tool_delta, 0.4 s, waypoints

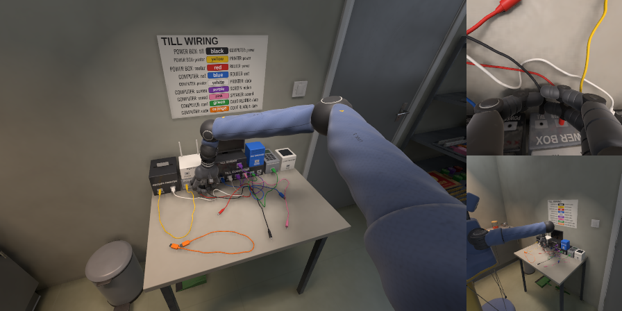R -149 668 717, -17 98 9, -94 -14 -30, 0, tips 0 -13 160, 15 3 159, -15 11 160. Base. Head -17 32. Camera 1501, 0 54 84, 100 0 0

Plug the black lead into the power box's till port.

R487500501500499501500t500516489i500491494m500487493 B500500500
